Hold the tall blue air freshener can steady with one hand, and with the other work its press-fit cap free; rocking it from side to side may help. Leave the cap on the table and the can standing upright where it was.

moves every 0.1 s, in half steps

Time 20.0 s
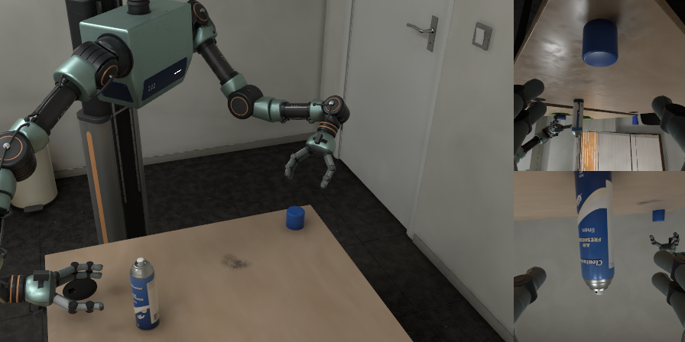C531 R411722494595520526474500597100t500441645i512558647m488558647e356667547 L538722614460564435584497446100t500559645i512442646m488441647e491694689

hold
R499496504
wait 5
R499496504
hold
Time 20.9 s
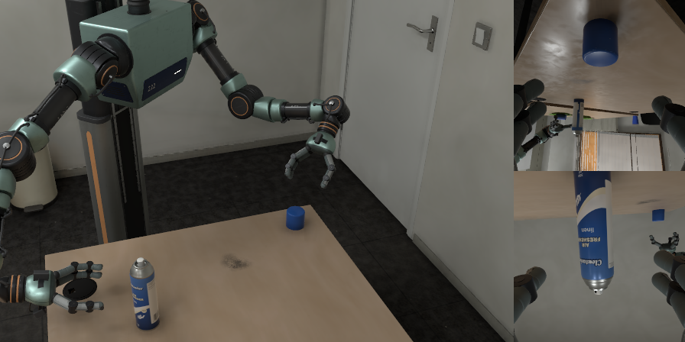C531 R411722495595520526474500596100t500441645i512558647m488558647e355667547 L538722614460564435584497446100t500559645i512442646m488441647e491694689

hold
R501496504
hold
hold
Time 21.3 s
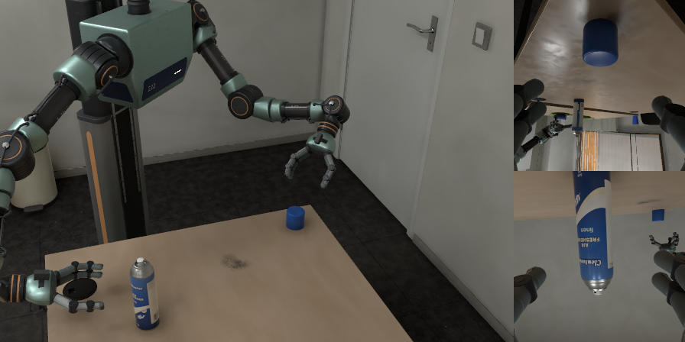C531 R411722495595520526474500596100t500441645i512558647m488558647e355667547 L538722614460564435584497446100t500559645i512442646m488441647e491694689

hold
hold
hold
hold
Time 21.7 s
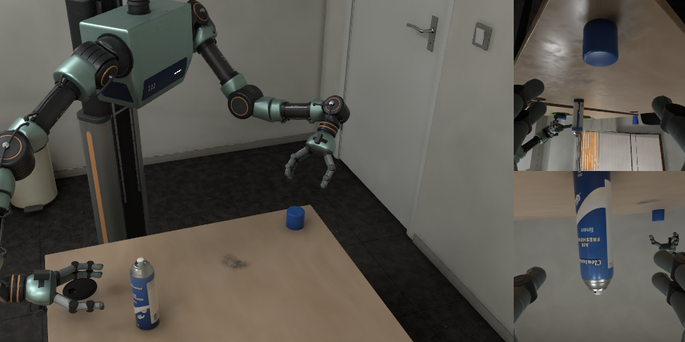C531 R411722495595520526474500596100t500441645i512558647m488558647e355667547 L538722614460564435584497446100t500559645i512442646m488441647e491694689

hold
hold
hold
hold
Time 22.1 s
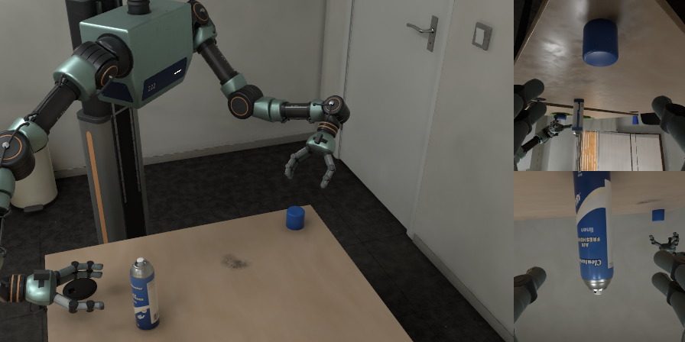C531 R411722495595520526474500596100t500441645i512558647m488558647e355667547 L538722614460564435584497446100t500559645i512442646m488441647e491694689

done
